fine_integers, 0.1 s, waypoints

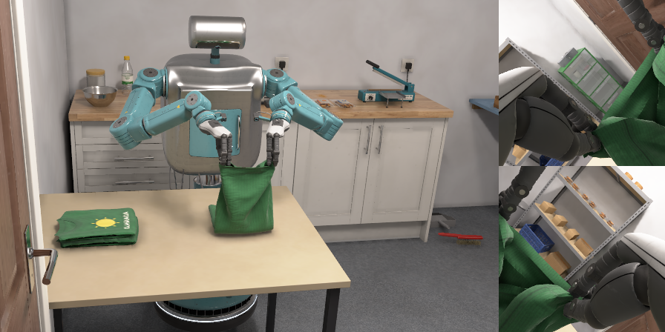R 622 -48 253, 36 12 -93, 88 28 38, 0, tips 14 37 125, 22 49 125, 3 46 125. L 623 94 254, 35 -12 -93, -88 30 -37, 0, tips 15 -37 125, 21 -50 126, 3 -46 125. Base. Camera 2229 -355 856, -91 22 -35, 21 98 5
62222,-4775,25337,16972,23306,4567,0,1420,3667,12475,2151,4867,12515,262,4559,12489,62318,9418,25359,-16762,23478,-4519,0,1478,-3697,12512,2087,-5041,12564,262,-4635,12546,0,0,0

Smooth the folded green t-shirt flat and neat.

66840,-5063,26009,16774,23014,5080,0,1806,6513,11209,1870,3058,11641,505,3881,11974,66945,9222,26062,-16939,23677,-4112,0,1822,-6643,11235,1902,-3141,11671,482,-3798,12053,-33,-1,0
